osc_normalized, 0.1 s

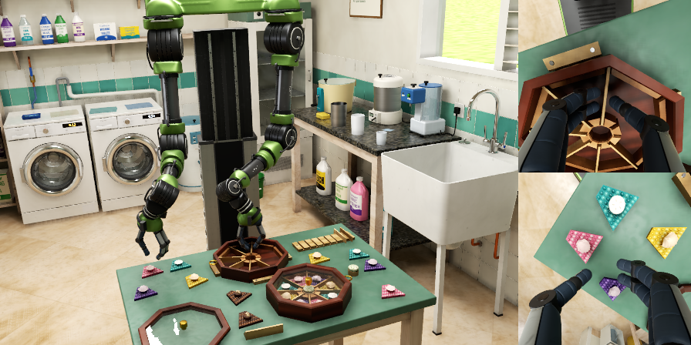R 432 -330 921, 0 0 -100, 54 84 0, 35, tips 0 -27 145, 12 25 147, -12 25 147. L 335 20 856, 0 0 -100, 19 98 0, 12, tips 0 15 145, 12 -14 147, -12 -14 146. Base. Camera 2063 -218 1747, -93 15 -33, 17 98 -4

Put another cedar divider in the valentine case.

[0.000, 0.000, 0.000, 0.000, 0.000, 0.000, 0.43, 0.000, 0.000, 0.000, 0.000, 0.000, 0.000, 0.000, 0.000, 0.000, -0.005, 0.057, 0.063, 0.001, 0.001, 0.028, 0.96, 0.000, -0.025, -0.006, 0.000, 0.025, -0.006, 0.000, 0.018, -0.006, 0.000, 0.000, 0.000]
